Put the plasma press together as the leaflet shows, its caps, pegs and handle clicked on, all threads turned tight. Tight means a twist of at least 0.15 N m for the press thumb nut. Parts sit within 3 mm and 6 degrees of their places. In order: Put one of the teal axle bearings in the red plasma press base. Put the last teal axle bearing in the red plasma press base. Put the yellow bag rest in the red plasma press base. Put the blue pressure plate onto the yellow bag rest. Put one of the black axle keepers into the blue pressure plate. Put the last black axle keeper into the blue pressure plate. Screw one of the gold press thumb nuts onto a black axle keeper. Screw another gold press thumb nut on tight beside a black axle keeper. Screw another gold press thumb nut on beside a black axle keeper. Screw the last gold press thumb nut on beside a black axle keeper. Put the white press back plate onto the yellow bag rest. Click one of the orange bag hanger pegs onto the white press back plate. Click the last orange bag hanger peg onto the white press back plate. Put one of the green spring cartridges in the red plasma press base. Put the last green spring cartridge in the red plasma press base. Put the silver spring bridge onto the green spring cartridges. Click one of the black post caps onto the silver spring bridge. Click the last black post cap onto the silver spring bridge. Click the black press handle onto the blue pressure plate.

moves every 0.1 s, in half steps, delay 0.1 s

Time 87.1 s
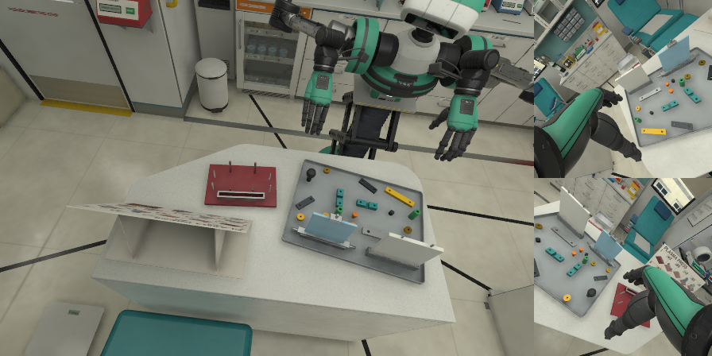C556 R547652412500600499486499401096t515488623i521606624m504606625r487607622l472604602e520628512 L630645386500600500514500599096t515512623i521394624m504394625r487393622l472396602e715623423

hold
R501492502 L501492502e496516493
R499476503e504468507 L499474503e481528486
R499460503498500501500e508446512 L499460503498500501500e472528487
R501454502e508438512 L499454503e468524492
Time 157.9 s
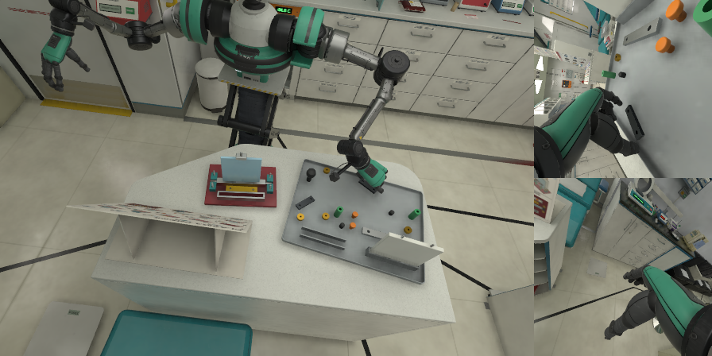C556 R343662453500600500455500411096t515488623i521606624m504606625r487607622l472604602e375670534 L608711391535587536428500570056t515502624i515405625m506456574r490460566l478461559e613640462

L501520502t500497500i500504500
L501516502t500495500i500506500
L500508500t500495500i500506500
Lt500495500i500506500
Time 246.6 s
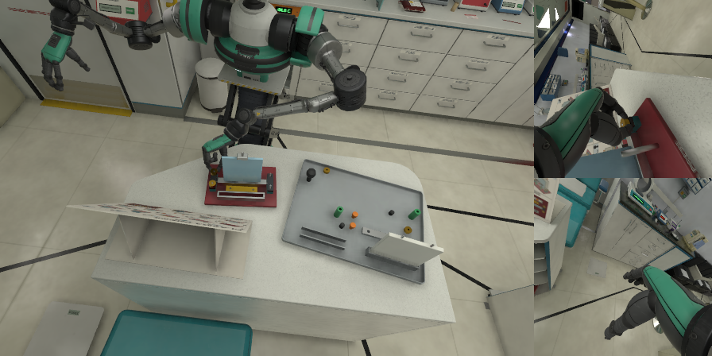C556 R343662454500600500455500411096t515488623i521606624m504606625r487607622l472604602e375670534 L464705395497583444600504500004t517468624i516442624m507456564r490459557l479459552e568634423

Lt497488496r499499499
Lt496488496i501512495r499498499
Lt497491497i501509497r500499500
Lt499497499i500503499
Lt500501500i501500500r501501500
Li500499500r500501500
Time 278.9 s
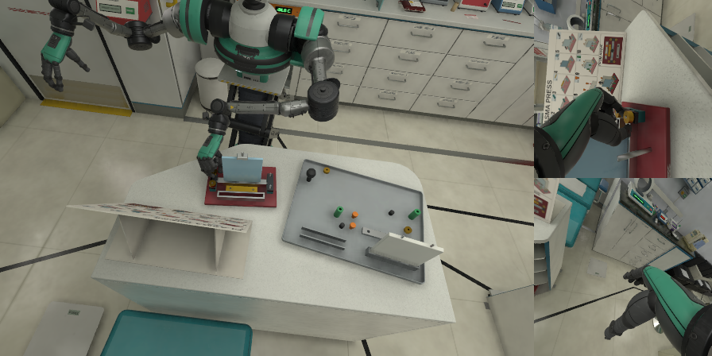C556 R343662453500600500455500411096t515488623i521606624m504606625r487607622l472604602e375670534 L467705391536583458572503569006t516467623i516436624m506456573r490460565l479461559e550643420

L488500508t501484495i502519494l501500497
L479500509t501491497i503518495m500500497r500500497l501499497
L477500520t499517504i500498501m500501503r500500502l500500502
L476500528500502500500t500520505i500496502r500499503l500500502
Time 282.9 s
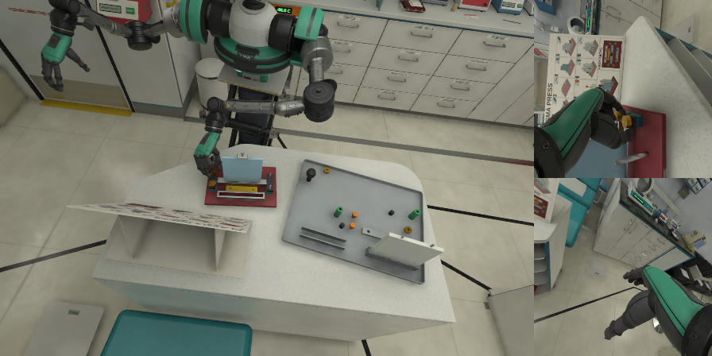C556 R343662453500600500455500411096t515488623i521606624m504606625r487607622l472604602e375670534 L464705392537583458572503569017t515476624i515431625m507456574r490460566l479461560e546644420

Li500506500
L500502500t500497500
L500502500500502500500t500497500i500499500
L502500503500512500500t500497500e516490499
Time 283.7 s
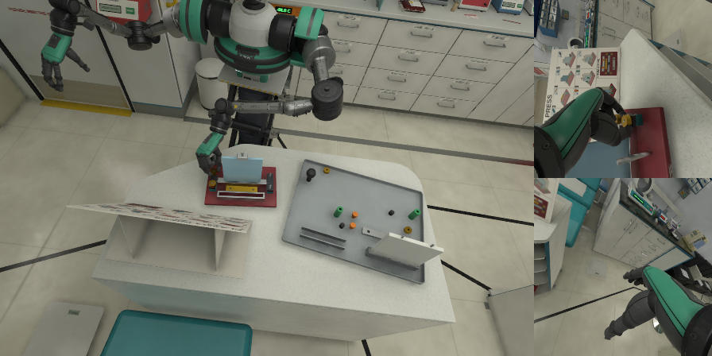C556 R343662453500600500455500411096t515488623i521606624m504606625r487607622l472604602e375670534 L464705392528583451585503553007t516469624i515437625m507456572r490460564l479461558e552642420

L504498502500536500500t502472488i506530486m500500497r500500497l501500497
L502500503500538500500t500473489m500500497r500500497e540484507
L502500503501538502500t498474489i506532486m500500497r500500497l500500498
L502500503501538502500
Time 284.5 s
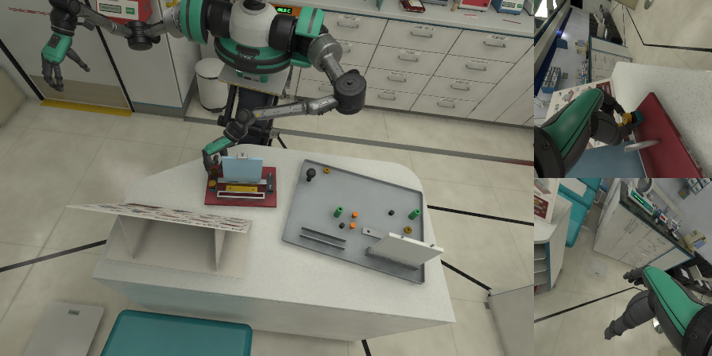C556 R343662453500600500455500411096t515488623i521606624m504606625r487607622l472604602e375670534 L465705391500582443600503504005t517466623i515436626m507456565r491459558l479460552e568637423

Lt498481493i505526489m500499498r499499499l500499499
Lt498482494i504524490
Lt498483494i504523490r500499499l500499499
Lt498487496i503518494
Lt499496499i501506499
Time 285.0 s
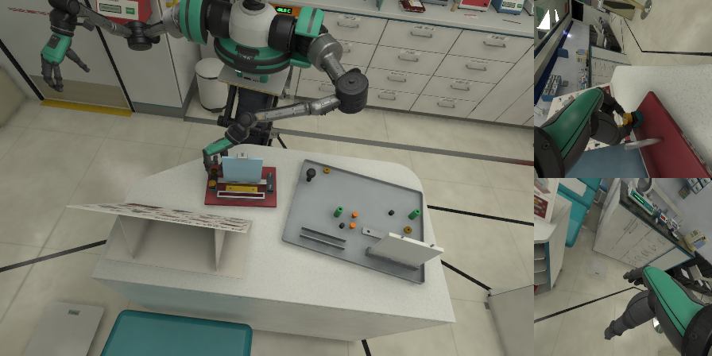C556 R343663453500600500455500411096t515488623i521606624m504606625r487607622l472604602e375670534 L465705391496582443600503499006t515467623i515437625m507455563r490458556l478459551e570636423

Lt500501500i500499500r500501501l500501501
L499498510
L500498507502500499500t500501499i500500499
L499498503502492499500t501501499i500499499
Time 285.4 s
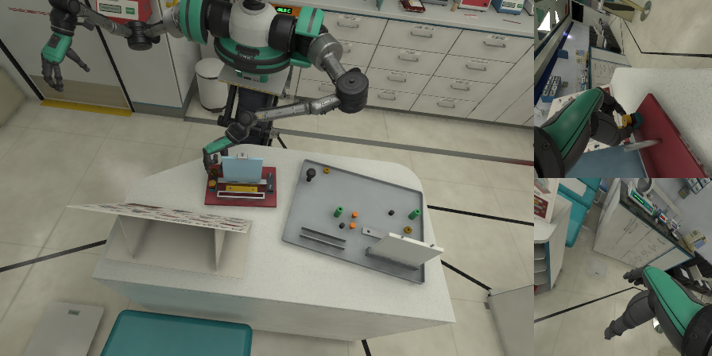C556 R343662453500600500455500411096t515488623i521606624m504606625r487607622l472604602e375670534 L464705392496583444600504498010t515470624i515434626m507455563r490459557l478459552e570636423

L497500499500480500500t501504500i500496500m500500502r500500501l501500501
L496502498500466500500t500506501i500496500m500501506r500501504e473514492
L494500499500452500500t500505501m499502507l501501505
L493498500500444500500t500502501i500499500m499501507r500500506
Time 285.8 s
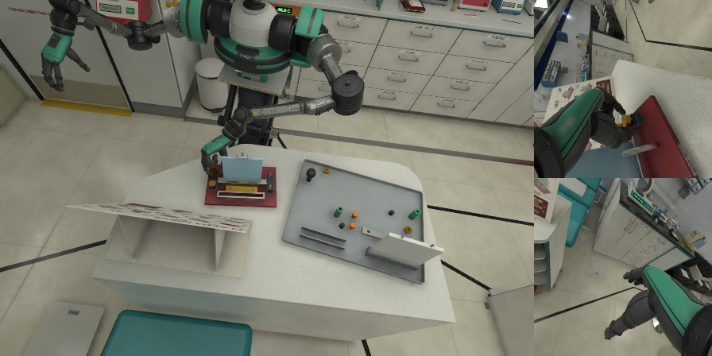C556 R343662453500600500455500411096t515488623i521606624m504606625r487607622l472604602e375670534 L464705392507583445598503517016t515475624i515430625m507456567r490460560l479460553e567638422

L493498500499442498500m500500505l500501503
L494498499499444498500i500501500m500500502r500499503l500500502e431512491
L494500499499446498500m500500502r500500502l500500502
L496498498499460498500
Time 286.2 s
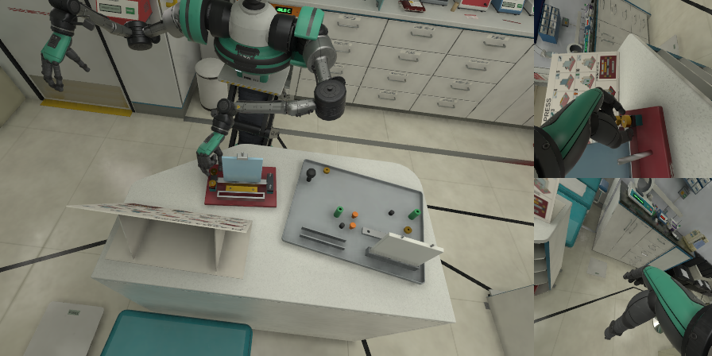C556 R343662453500600500455500411096t515488623i521606624m504606625r487607622l472604602e375670534 L464705393529583453583503556017t515476624i515430626m506457572r490459565l479461558e554642420

L497500499499474498500m500499502
Ll500500501
L500500500500496500500
hold
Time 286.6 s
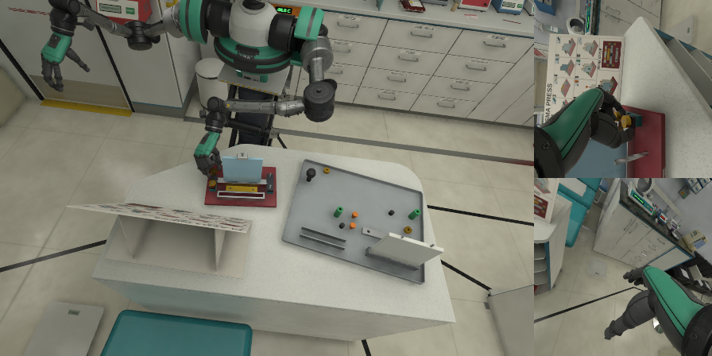C556 R343663453500600500455500411096t515488623i521606624m504606625r487607622l472604602e375670534 L464705393537583458572503569017t515476624i515430626m506456574r490460566l478461559e546644420

hold
L500498500497500499500
Lt500497500i500503500
L500500500t500495500i500506500
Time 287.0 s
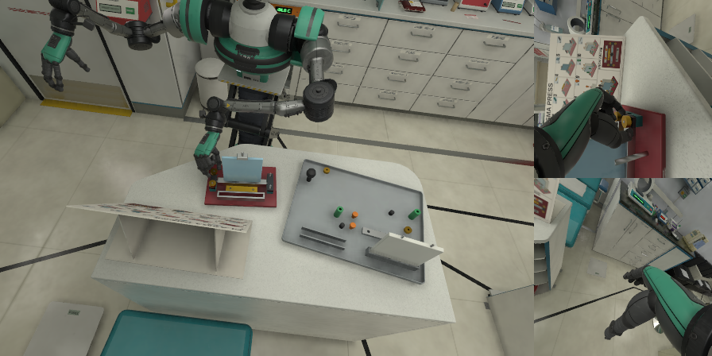C556 R343662453500600500455500411096t515488623i521606624m504606625r487607622l472604602e375670534 L463705393537583458572503569017t515476624i515430626m506456574r490460566l478461559e546644420

Lt500495500
Lt500495500i500506500
L502500499500502500500t500498499i500503499
L503500501500514500500t501486496i502514495m500500498r500500499l501500499
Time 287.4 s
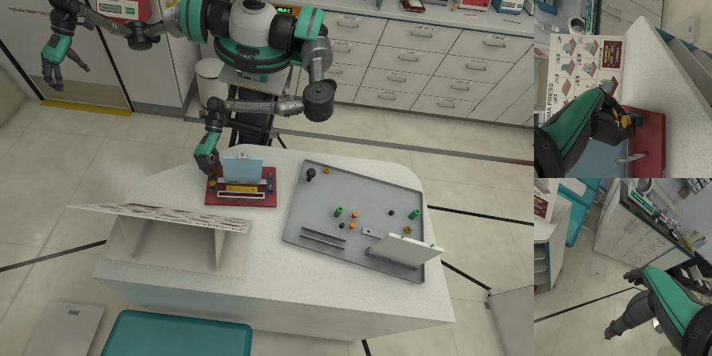C556 R343662453500600500455500411096t515488623i521606624m504606625r487607622l472604602e375670534 L464705393537583457572503569010t515471625i515436626m506456574r490460566l478461559e546644420

L503500501500526500500t502475491i504524490m500500497r500500497l501500497
L504500499500534500500t503471488i505529487m500500497
L506500501500538500500t503470488m500500497r500500497l501500497e547482502
L503500501501524502500i506529487m500500497r500500497
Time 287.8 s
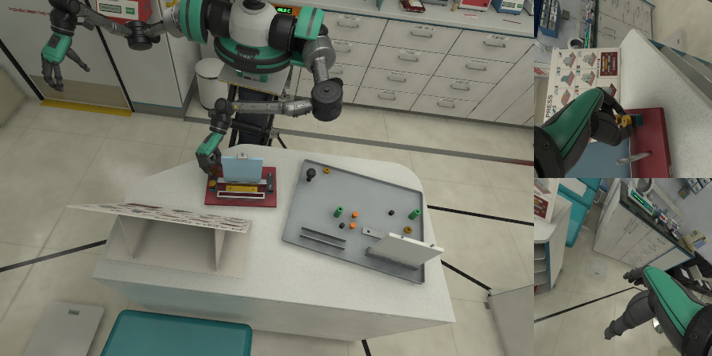C556 R343662453500600500455500411096t515488623i521606624m504606625r487607622l472604602e375670534 L464705392528582451585503553007t518469624i516437625m507456572r490460563l479461557e552643420

L500500500501508502500t499472488i504531486m500500497l500500498
Li505530486m500500497r500500497l500500498
Lt498474490i505529487m500500497l500500498
Li505530486m500500497r500499497l500499498
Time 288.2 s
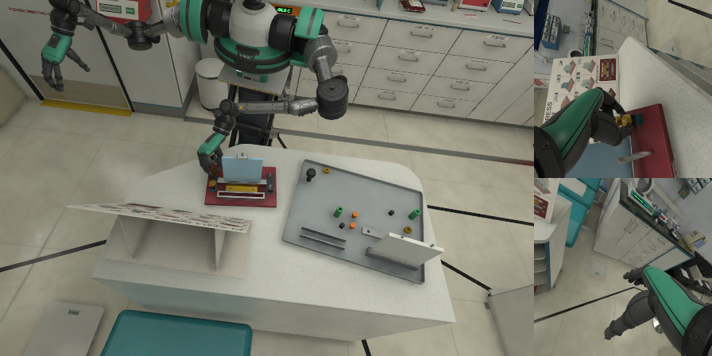C556 R343662453500600500455500411096t515488623i521606624m504606625r487607622l472604602e375670534 L464705393524583449588503547007t519468623i515437625m507456568r491460560l479460554e556641420

L499500498500504500500t498473489i505531486m500500497l500499498
L499502498500508500500
L500500500500514500500t498472488i505531485m500499498r499499499l500499499
L502500499500524500500
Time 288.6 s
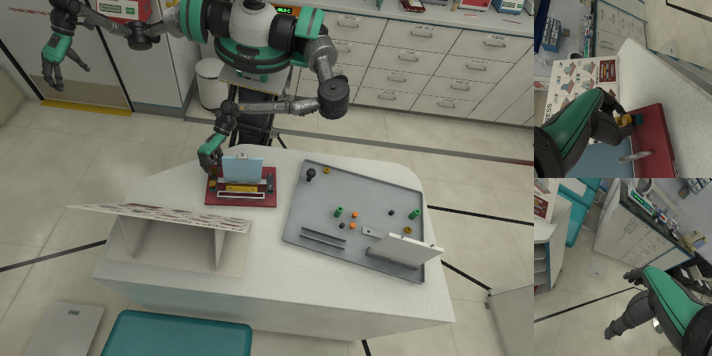C556 R343662453500600500455500411096t515488623i521606624m504606625r487607622l472604602e375670534 L464705392523583449589503545007t519468624i516437625m507456564r491459557l479459552e557641420

L502500499500530500500
L502500499498530501500t496472489m500500499r500499499
L501500497499520503500
L499500498
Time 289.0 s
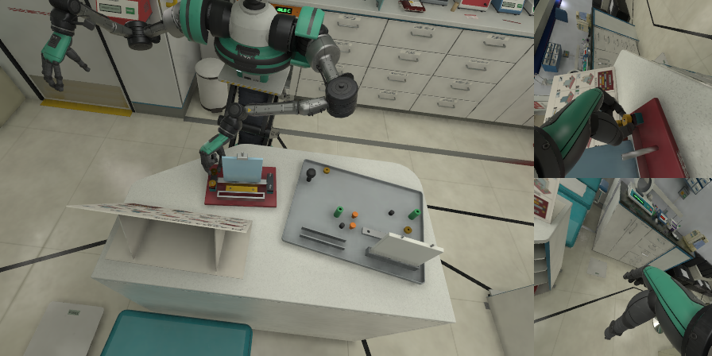C556 R343662453500600500455500411096t515488623i521606624m504606625r487607622l472604602e375670534 L465705392512582445596503526007t521467623i515436625m507455563r490458556l478459551e563640421

L497500499500504500500t493474489i506532485r500499499
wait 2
Lt494480493i504525490
Lt497493498i501509497
L499498498t500501500i500499500
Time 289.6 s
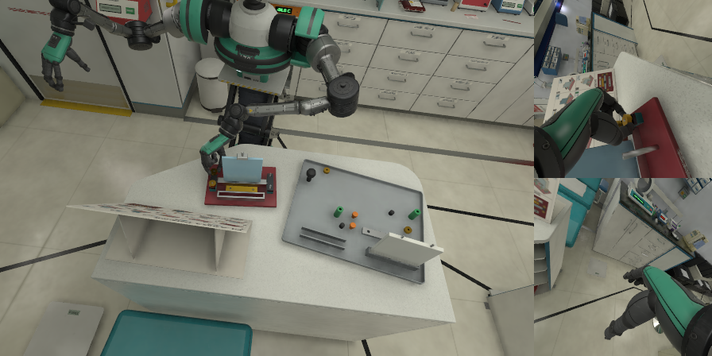C556 R343662453500600500455500411096t515488623i521606624m504606625r487607622l472604602e375670534 L465705392512583445597503525007t521467623i515436626m507455563r490457556l478459551e564639421

Lt500501500i500499500
Lt499502500i500499500
L499498498t499502500i500498500
L499490498t499503500i500496500
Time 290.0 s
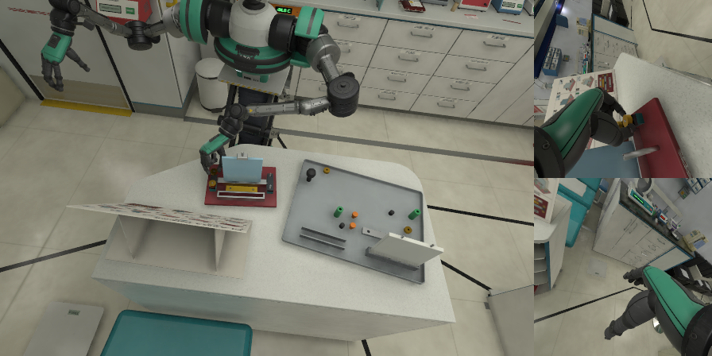C556 R343662453500600500455500411096t515488623i521606624m504606625r487607622l472604602e375670534 L464704392511583445597503524011t522471623i515434626m507455562r490457556l478459551e564639421

L502480499t499503500i500497500
L508468504
L517456511t498501500m500501502r500501502l500501502e521472506
L529450519t496501501m500501506r500502504e531466511
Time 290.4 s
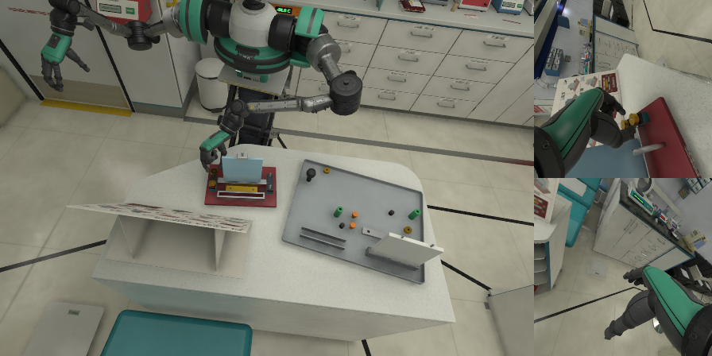C556 R343663453500600500455500411096t515488623i521606624m504606625r487607622l472604602e375670534 L465699393511583445597504524016t521474623i515430626m507455563r490457556l478459551e565637422

L541446525t495501501m500500507l500502505
L544448526t496501501m500500506r500501506
L541454525m499500505
L529468519t499501500m499501504r500500504l501500502
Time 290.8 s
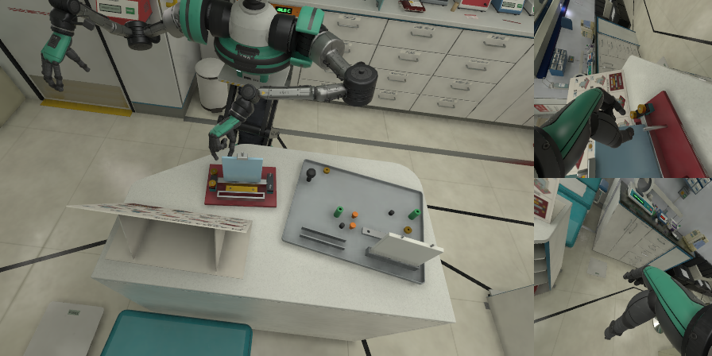C556 R343662453500600500455500411096t515488623i521606624m504606625r487607622l472604602e375670534 L473689397510582444597504524017t517475624i515430626m507456570r490459561l478461556e574631425

L517480511m500500502
L508490504m500500502r500500502l501500502
Lt499500500l500500502
hold
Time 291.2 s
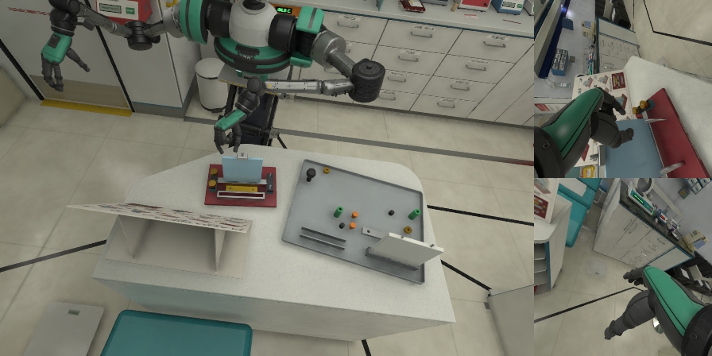C556 R343662453500600500455500411096t515488623i521606624m504606625r487607622l472604602e375670534 L477684400511583445597504524017t515476624i515430626m506457574r490459566l479461559e579629428

hold
B500502500
B498510500
B495520500
B493530499
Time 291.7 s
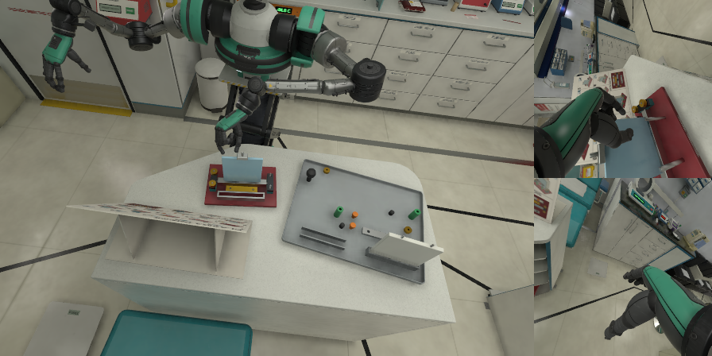C556 R344663453501600500455500411096t515488623i521606624m504606625r487607622l472604602e377670533 L479684400511583445597503524017t515476624i515430626m506457574r490459566l478461559e581629427

L512498499 B492538499
B491545499
B490548499
B489550499
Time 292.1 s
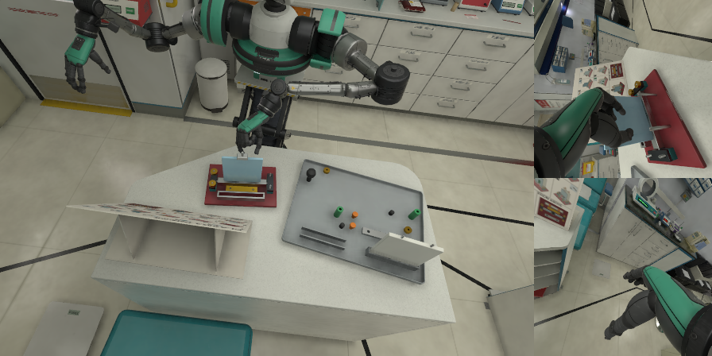C556 R361662453500600500455500411096t515488623i521606624m504606625r487607622l472604602e393670533 L495684399511583445597503524017t515476624i515430626m506457574r490459566l478461559e597629426

B489549499
B490546499
B492541500
B493534500
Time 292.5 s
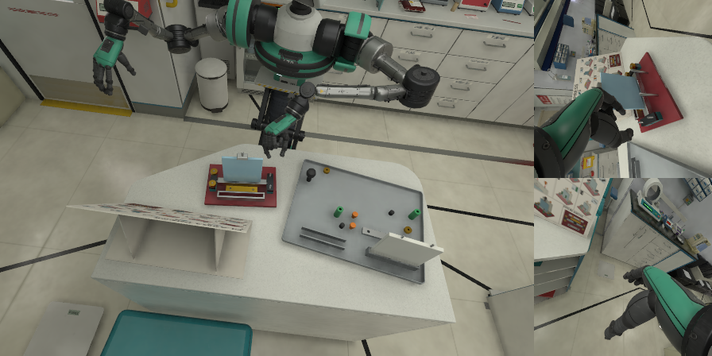C556 R385662452500600500455500411096t515488623i521606624m504606625r487607622l472604602e415670532 L519684398510583445597504524017t515476624i515430626m506457574r490459566l478461559e618629425

B495524499
B497513500
hold
hold
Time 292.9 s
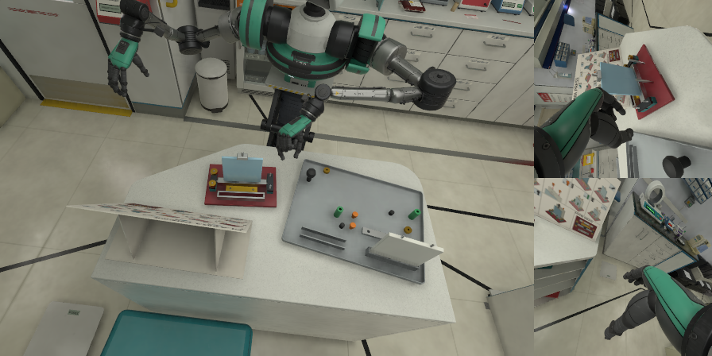C556 R395662451500600500455500411096t515488623i521606624m504606625r487607622l472604602e426670531 L528684397510583445597504523017t515476624i515430626m506457574r490459566l478461559e630629424

hold
hold
hold
hold
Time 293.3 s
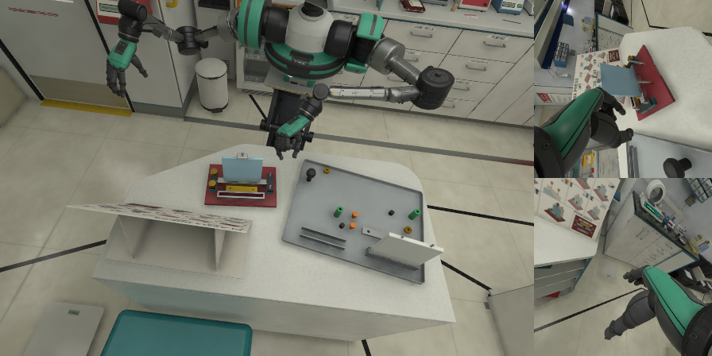C556 R393663451500600500455500411096t515488623i521606624m504606625r487607622l472604602e426670531 L527684397511583445597503524017t515476624i515430626m506457574r490459566l478461559e630629424

hold
hold
L508494494500496500500t500502500i500499499
L524490486503492501500
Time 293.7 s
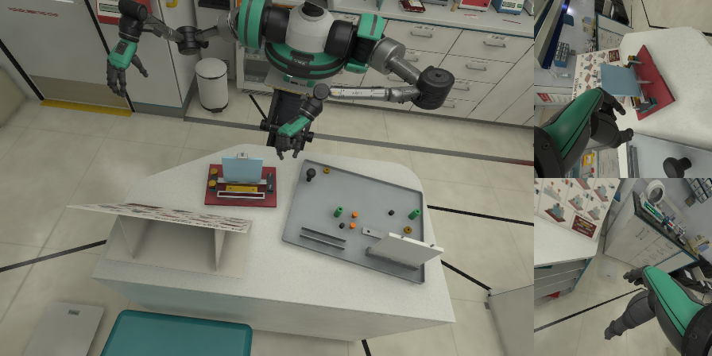C556 R393663451500600500455500411096t515488623i521606624m504606625r487607622l472604602e426670531 L527684397511583445597503524017t515476624i515430626m506457574r490459566l478461559e630629424

L544486473507484503500i500499500
L565486461511474505500
L585486448514466507500
L600488441516460509500e558502543
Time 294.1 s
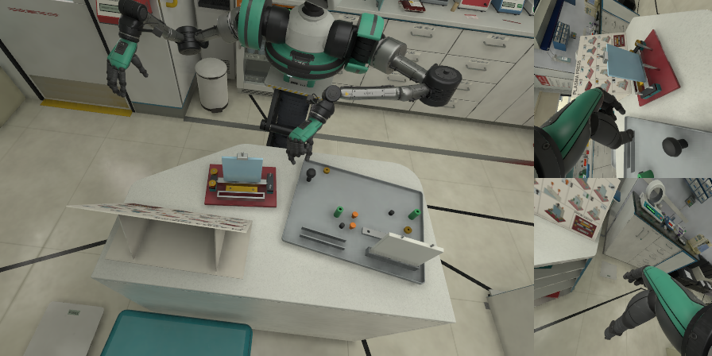C556 R393662451500600500455500411096t515488623i521606624m504606625r487607622l472604602e426670531 L539681390516586452592504539020t515478624i515429626m506457574r490459566l478461559e636629428

L606490436517458511500e558502548
L608496435519456514500e550508546
L608504438522454519500e548510547
L610516441523454523500
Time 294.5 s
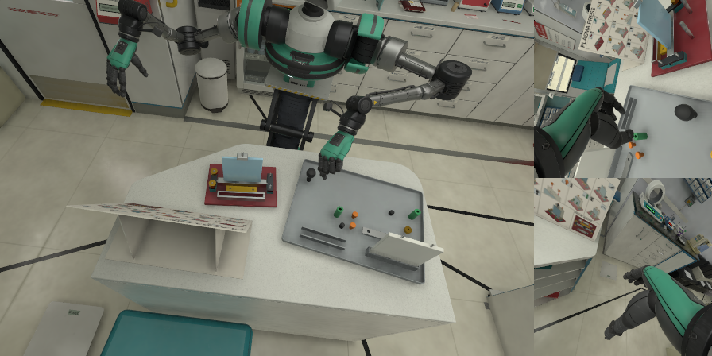C556 R393662451500600500455500411096t515488623i521606624m504606625r487607622l472604602e426670531 L563680377520594471574505567020t515478624i515429626m506457574r490459566l478461559e649630438

L610520446524456529500
L611518450522456533500
L615514452518456534500
L619512454514456532500
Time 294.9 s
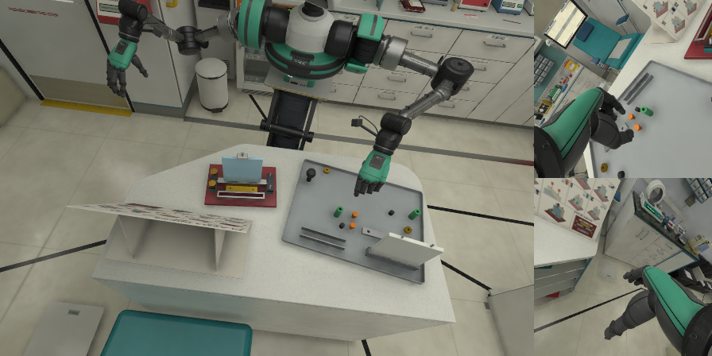C556 R393662451500600500455500411096t515488623i521606624m504606625r487607622l472604602e426670531 L584684368506599490550505586020t515478624i515429626m506457574r490459566l478461559e658634449

L619516454511454527500
L617526456508454526500
L613538456504454524500
L606548458501452523500
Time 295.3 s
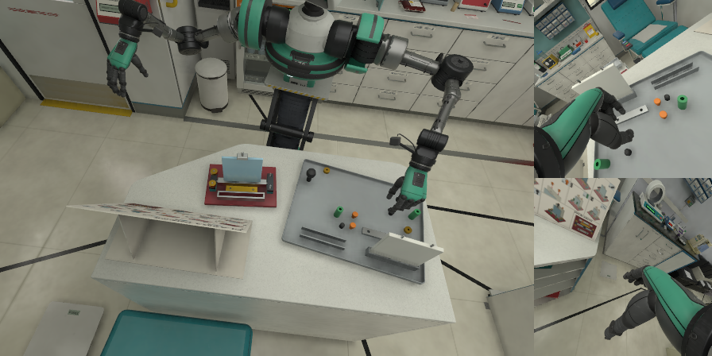C556 R393662451500600500455500411096t515488623i521606624m504606625r487607622l472604602e426670531 L612689357483598497512505599020t515478624i515429626m506457574r490459566l478461559e663636457

L595554463500456522500
L582556467499462517500
L558548476498472511500
L533540485497482507500
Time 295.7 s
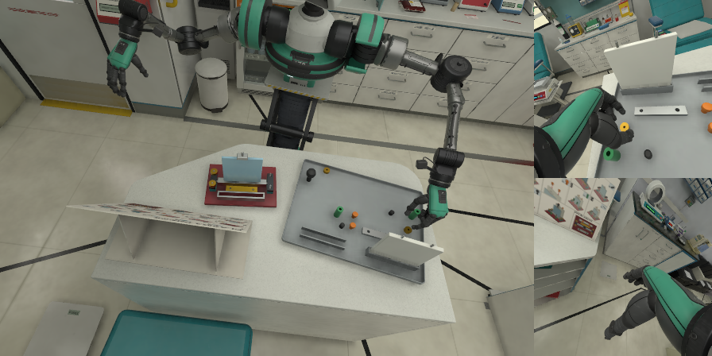C556 R394662451500600500455500411096t515488623i521606624m504606625r487607622l472604602e426670531 L630700350471595491483504599020t515478624i515429626m506457574r490459566l478461559e663638458

L514534493
L503528498500496500500
L500516500
hold
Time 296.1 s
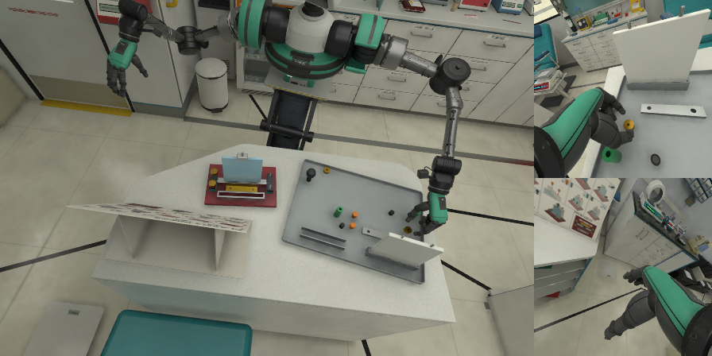C556 R393662451500600500455500411096t515488623i521606624m504606625r487607622l472604602e426670531 L635708347468594488475504597020t515478624i515429626m506457574r490459566l478461559e662639457

hold
hold
L498508501
L500516500500502500500
L500522500
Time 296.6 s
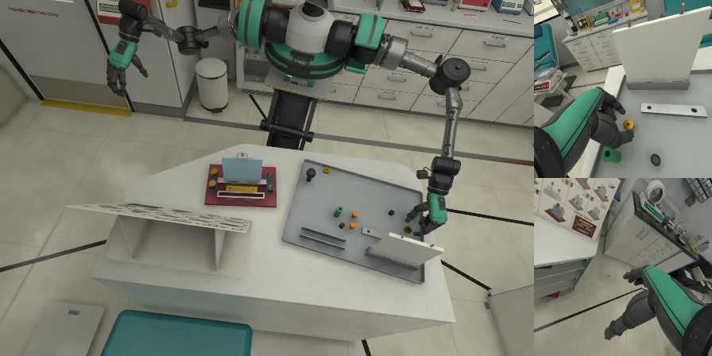C556 R393662451500600500455500411096t515488623i521606624m504606625r487607622l472604602e426670531 L635708347469594488474504597020t515478624i515429626m506457574r490459566l478461559e662640456

L500524500t500497500i500504500
L500520500t500494500i500506500
L500512500i500506500
Lt500495500i500506500
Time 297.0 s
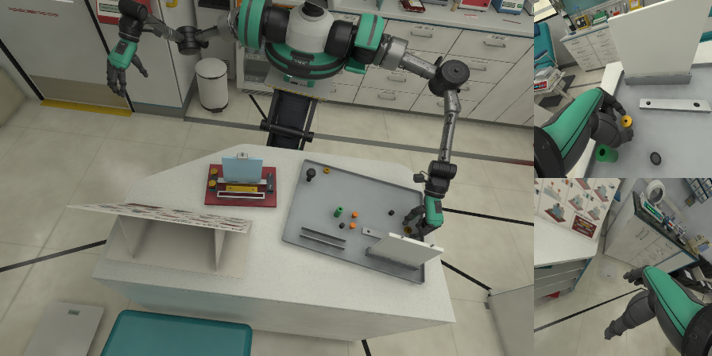C556 R394662451500600500455500411096t515488623i521606624m504606625r487607622l472604602e426670531 L635713347469594488475504597017t515476624i515431626m506457574r490459566l478461559e661640455

Lt500495500i500506500
Li501507500
Lt500497499i501505499
Lt500493498i501508497m500500498r500500499l501500499
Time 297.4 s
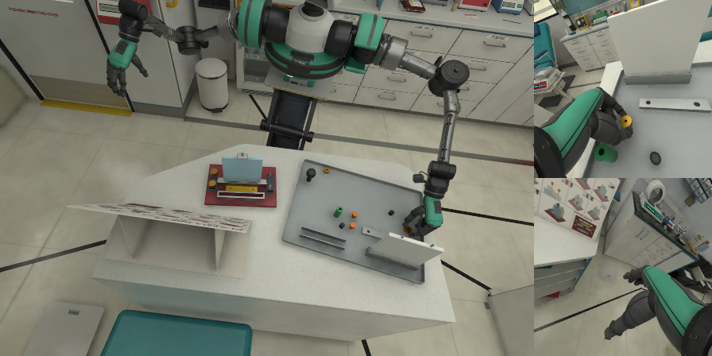C556 R393662451500600500455500411096t515488623i521606624m504606625r487607622l472604602e426670531 L635714347468594488475504597010t515472625i515437627m506457574r490459566l478461559e661640455

Lt501488496i502512495m500500497r500500497l501500497
Lt501487496m500500497
Lm500500497r500500497l501500497
L502496499i501511497m500500497r500500497
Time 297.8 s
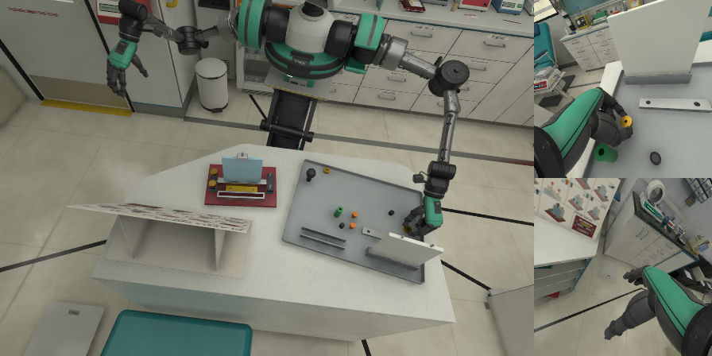C556 R393662451500600500455500411096t515488623i521606624m504606625r487607622l472604602e426670531 L635714347469594488475504597009t516472624i516438625m506456572r490459563l479461557e661641455

L500486500t501489497i501510497m500500497l500500498
L497476499i501509498m500500497r500500497l500500498
L486468504t500494499i501506499m500500497l500500498
L472462512m500500497r499499498l500499499
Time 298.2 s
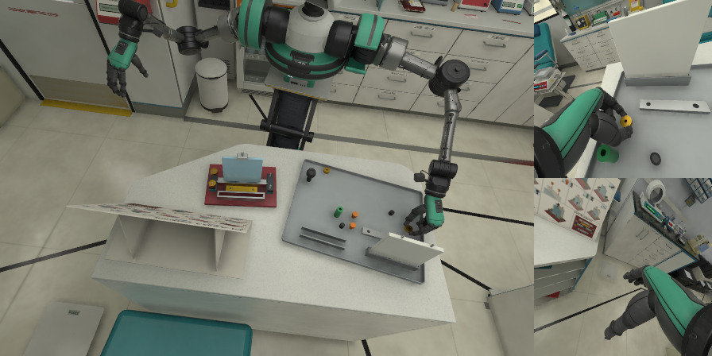C556 R394662451500600500455500411096t515488623i521606624m504606625r487607622l472604602e426670531 L635711347469594488475504597009t516471624i516438626m506456568r490460560l479461554e662640455

L450456522502502499500m500500499
L428452529l500499500
L411450533501502497500
L401452535502500496500t501492498i501508497r500499500
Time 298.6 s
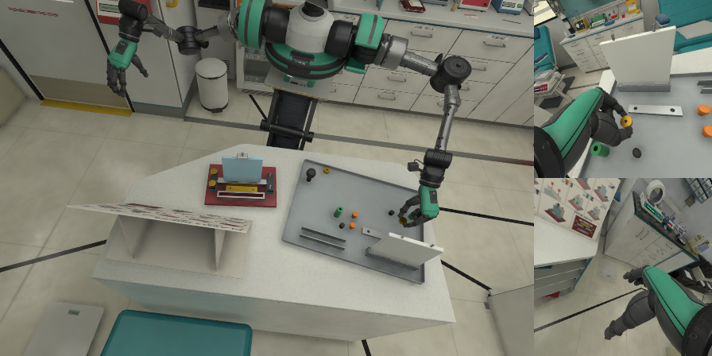C556 R394662451500600500455500411096t515488623i521606624m504606625r487607622l472604602e426670531 L626704351469594489476503597010t515471624i516437626m506456566r490459558l479460553e663639458

L395456534t501491498i501509497m500499499r500499499l500499499
L392462533503498498500t501489497i501510497m500499498
L390472530503496498500t501488497i501511497r500499498l500499499
L388478527503492498500t501487497i501512497m500500498l500500499e467492443
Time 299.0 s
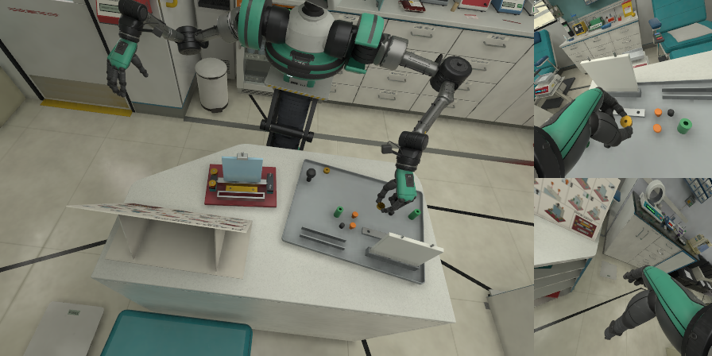C556 R393662451500600500455500411096t515488623i521606624m504606625r487607622l472604602e426670531 L605694358471595489475503597010t515471624i516438625m506456565r490458558l478459553e662638455

L387482525502490499500
L386484528500490500500i502512496r500499499
L389488536500488500500
L392488543500486500500e438494436
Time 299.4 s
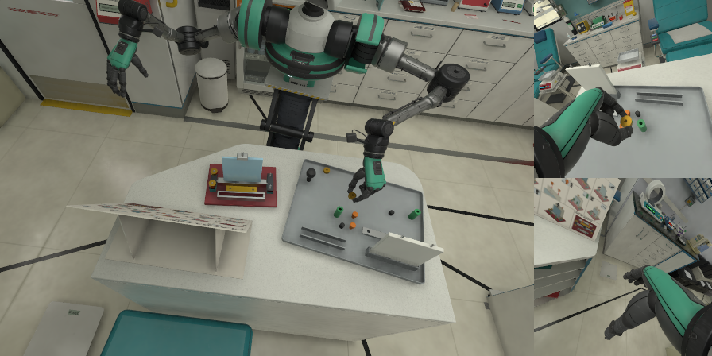C556 R393662451500600500455500411096t515488623i521606624m504606625r487607622l472604602e426670531 L577688365473595488468502595009t515471624i515438626m506455563r490457556l478459551e653637442

L395492548499484503500e429494437
L395500551498482504500e420498438
L396510553498482501500e406506438
L396512550498482501500e393508444
